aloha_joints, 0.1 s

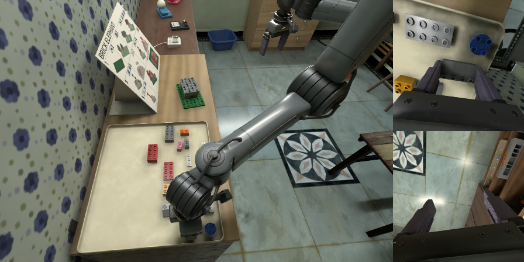R joints 15 -9 -31 78 7 -95 25, 463 7 127, 0 0 -100, 0 100 0, 94. L joints 2 5 97 77 16 -81 -43, -13 650 23, 0 0 -100, -94 34 0, 62. Torso joints 656. Base. Camera -139 708 609, 54 -29 -79, -45 -89 3
[0.032, 0.080, 1.689, 1.352, 0.286, -1.422, -0.746, 0.66, 0.263, -0.151, -0.546, 1.357, 0.120, -1.660, 0.445, 1.00, 0.656, 0.000, 0.000, 0.000]

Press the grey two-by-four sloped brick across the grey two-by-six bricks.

[0.030, 0.077, 1.685, 1.366, 0.288, -1.434, -0.745, 0.56, 0.263, -0.151, -0.546, 1.357, 0.120, -1.660, 0.445, 1.00, 0.656, 0.000, 0.000, 0.000]
